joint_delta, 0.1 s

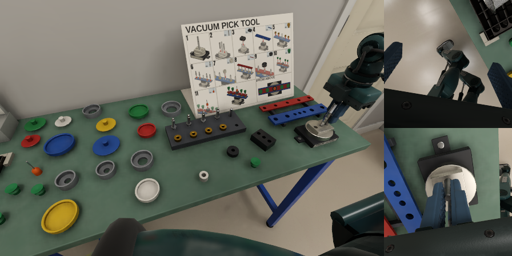R joints 101 88 -104 89 -89 87 -89, 377 -553 73, -1 1 -100, -100 0 1, 9. L joints 89 106 -63 119 -77 112 -120, 252 479 217, 1 1 -100, 70 -71 0, 110. Torso joints 400. Base. Head -18 45. Camera 106 -25 450, 67 -22 -71, -31 -95 0

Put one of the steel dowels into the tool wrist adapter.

R499500499500500499500513 B500500500 E500500
